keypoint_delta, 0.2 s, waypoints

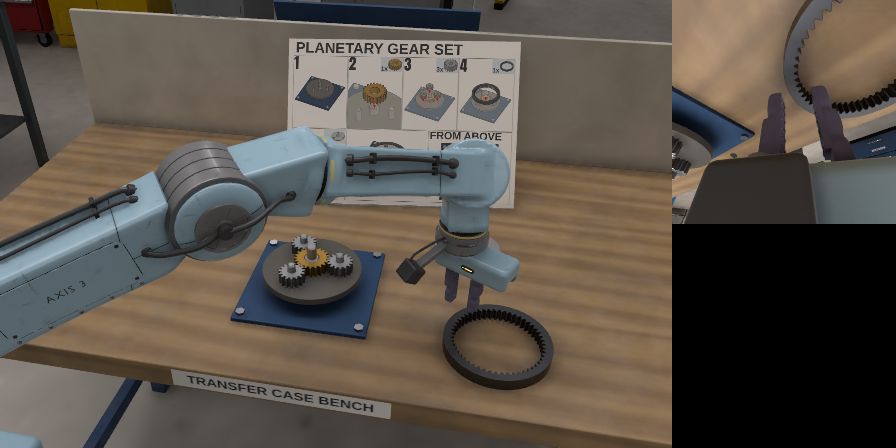R 164 586 696, 0 100 1, 77 0 -64, 24. Base. Camera 644, 0 56 83, 100 0 0

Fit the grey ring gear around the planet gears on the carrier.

R499505500 B500500500
